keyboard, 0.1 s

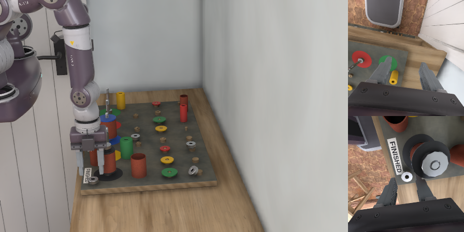R -245 732 1352, -1 100 0, 99 1 10, 44. L -346 635 1920, 0 100 1, -10 -1 99, 66. Base. Camera 798, -1 39 92, 100 2 0

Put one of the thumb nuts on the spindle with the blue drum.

R> d1 f8
